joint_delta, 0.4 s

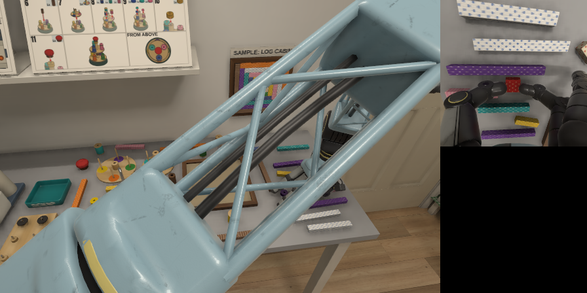R joints 43 62 24 88 -30 40 -120, 710 -325 14, -3 6 -100, -40 92 6, 22, tips 0 -25 158, 30 117 163, 0 20 160, -30 118 163. Torso joints 541. Camera 92 -165 679, 75 19 -63, 25 -97 1

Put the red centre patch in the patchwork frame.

R500485504510504506502485t500505498i500487509m500493496r500486509
